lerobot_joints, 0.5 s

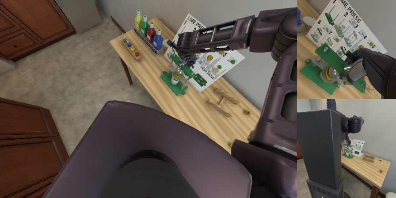R joints 103 4 -129 95 -109 67 -58, 507 14 211, -11 2 -99, 90 -42 -11, 27, tips 12 17 104, 17 58 105, 3 57 105, -10 56 102, -23 53 92. Torso joints 810. Base. Camera 98 23 682, 28 14 -95, 45 -89 0
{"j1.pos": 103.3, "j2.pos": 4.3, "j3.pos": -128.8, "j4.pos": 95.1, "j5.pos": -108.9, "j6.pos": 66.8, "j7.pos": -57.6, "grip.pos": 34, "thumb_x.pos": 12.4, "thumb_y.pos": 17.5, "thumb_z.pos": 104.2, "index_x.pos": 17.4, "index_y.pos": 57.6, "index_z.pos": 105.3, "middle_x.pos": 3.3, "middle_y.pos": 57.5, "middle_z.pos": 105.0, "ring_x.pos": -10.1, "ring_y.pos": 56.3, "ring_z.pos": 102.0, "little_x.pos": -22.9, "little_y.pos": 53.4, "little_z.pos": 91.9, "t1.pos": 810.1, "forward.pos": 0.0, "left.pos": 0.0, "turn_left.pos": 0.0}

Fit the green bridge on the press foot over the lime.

{"j1.pos": 103.2, "j2.pos": 4.4, "j3.pos": -128.9, "j4.pos": 95.1, "j5.pos": -108.9, "j6.pos": 66.8, "j7.pos": -57.5, "grip.pos": 73, "thumb_x.pos": 12.4, "thumb_y.pos": 3.0, "thumb_z.pos": 104.3, "index_x.pos": 17.3, "index_y.pos": 74.8, "index_z.pos": 105.4, "middle_x.pos": 3.3, "middle_y.pos": 73.7, "middle_z.pos": 105.1, "ring_x.pos": -10.1, "ring_y.pos": 73.5, "ring_z.pos": 102.2, "little_x.pos": -23.6, "little_y.pos": 73.8, "little_z.pos": 92.1, "t1.pos": 810.1, "forward.pos": 0.0, "left.pos": 0.0, "turn_left.pos": 0.0}
